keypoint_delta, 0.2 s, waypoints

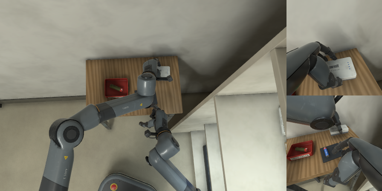R 32 1112 181, -60 76 24, 46 8 88, 47, tips 17 3 124, 27 89 125, 6 44 75, -13 40 66. L 91 1120 390, 37 93 4, 22 -4 -97, 33, tips 14 -12 123, 26 -78 124, 6 -45 64, -14 -43 56. Base. Camera 1176, 2 97 24, 100 -2 0

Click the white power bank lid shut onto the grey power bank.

R499501499498499494502501502t500499500i500500500m500500499r500500500 L524516496498500524499499491t510454486i496545482m500500500r500500500 B500500501
